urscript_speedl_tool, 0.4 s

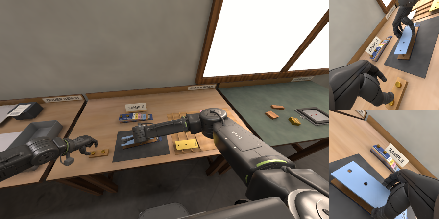R -146 576 345, -5 100 -2, -26 0 97, 52, tips 12 7 104, 18 71 105, 4 72 105, -10 71 102, -23 68 92. L -360 529 248, 1 100 0, -35 0 -94, 17, tips 13 -19 104, 13 -60 105, 5 -37 63, -8 -34 56, -18 -33 51. Base. Camera 624, 0 71 71, 100 0 0

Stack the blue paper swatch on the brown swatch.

speedl(in_tool([-0.002, 0.004, 0.014, 0.00, 0.00, 0.01]), a=5) # right
rq_move(137) # right
set_thumb([0.000, 0.000, 0.000]) # right
set_index([0.000, 0.000, 0.000]) # right
set_middle([0.000, 0.000, 0.000]) # right
set_ring([0.000, 0.000, 0.000]) # right
set_little([0.000, 0.000, 0.000]) # right
speedl(in_tool([0.000, 0.000, 0.000, 0.00, 0.00, 0.00]), a=5) # left
rq_move(203) # left
set_thumb([0.000, 0.000, 0.000]) # left
set_index([0.000, 0.000, 0.000]) # left
set_middle([0.000, 0.000, 0.000]) # left
set_ring([0.000, 0.000, 0.000]) # left
set_little([0.000, 0.000, 0.000]) # left
set_base([0.000, 0.000, 0.000])
